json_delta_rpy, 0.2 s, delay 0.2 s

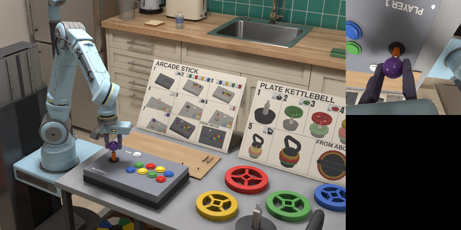R 428 -114 117, 0 0 -100, -91 -41 0, 32. Camera 1314 -1195 912, -45 77 -44, 86 51 1

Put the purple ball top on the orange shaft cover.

{"arm": {"position": {"x": -0.2, "y": -0.2, "z": -3.0}, "grip": 0.33}}
